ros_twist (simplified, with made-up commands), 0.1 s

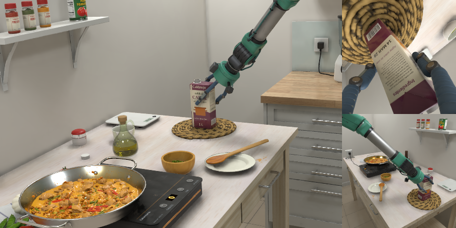R 874 336 130, 52 46 -72, -67 74 0, 83. Camera -1115 1041 700, 92 -26 -28, -29 -96 -7

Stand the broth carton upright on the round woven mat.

twist: {linear: {x: 0.000, y: 0.000, z: 0.000}, angular: {x: 0.00, y: 0.00, z: 0.00}}
gripper: {position: 0.123}
